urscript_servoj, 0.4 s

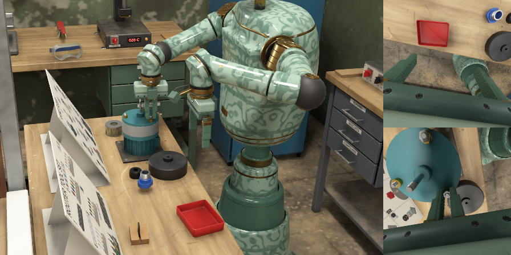R joints 69 5 -67 90 116 -139 -136, 430 22 164, 0 0 -100, -100 9 0, 12. L joints 112 79 -99 119 137 -118 80, 372 383 263, 0 0 -100, 0 -100 0, 110. Torso joints 398. Base. Camera 822 1706 979, -27 -85 -45, -96 29 4
servoj([1.1986, 0.0833, -1.1665, 1.5688, 2.0331, -2.4323, -2.3744]) # right
rq_move(227) # right
servoj([1.9465, 1.3760, -1.7216, 2.0687, 2.3837, -2.0604, 1.3882]) # left
rq_move(0) # left
set_torso([0.398])
set_base([0.000, 0.000, 0.0000])

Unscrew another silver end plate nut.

servoj([1.1795, 0.0787, -1.1419, 1.5735, 2.0344, -2.4650, -2.5333]) # right
rq_move(255) # right
servoj([1.9464, 1.3758, -1.7217, 2.0695, 2.3832, -2.0600, 1.3889]) # left
set_base([0.000, 0.000, -0.0001])
